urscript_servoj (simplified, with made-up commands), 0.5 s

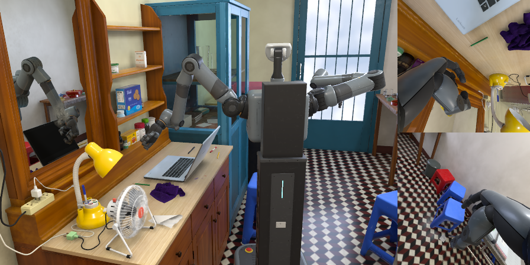R joints 93 110 -87 135 76 -103 122, 446 -425 309, -1 -1 -100, 15 -99 0, 52, tips 16 -1 124, 28 93 125, 6 43 74, -13 41 66. L joints -2 144 -69 129 72 -62 19, 41 678 224, -94 35 -2, -21 -52 83, 9, tips 17 -28 108, 25 -64 109, 6 -44 75, -13 -40 67. Torso joints 619. Base. Camera -1584 302 741, 96 5 -28, 5 -100 -3
right: servoj([1.6196, 1.9151, -1.5267, 2.3594, 1.3177, -1.8040, 2.1332])
right: rq_move(116)
right: set_thumb([0.016, -0.001, 0.124])
right: set_index([0.028, 0.093, 0.125])
right: set_middle([0.006, 0.043, 0.074])
right: set_ring([-0.013, 0.041, 0.066])
left: servoj([-0.0397, 2.5121, -1.2076, 2.2450, 1.2600, -1.0792, 0.3323])
left: rq_move(231)
left: set_thumb([0.017, -0.028, 0.108])
left: set_index([0.025, -0.064, 0.109])
left: set_middle([0.006, -0.044, 0.075])
left: set_ring([-0.013, -0.040, 0.067])
set_torso([0.619])
set_base([0.000, 0.000, 0.0000])

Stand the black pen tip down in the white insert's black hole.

right: servoj([1.6208, 1.9151, -1.5258, 2.3594, 1.3191, -1.8051, 2.1326])
right: set_middle([0.006, 0.043, 0.075])
left: servoj([0.1956, 2.4717, -1.1027, 2.3018, 1.4099, -1.0403, -0.0203])
left: set_ring([-0.013, -0.040, 0.066])
set_torso([0.618])
set_base([0.000, 0.000, -0.0003])
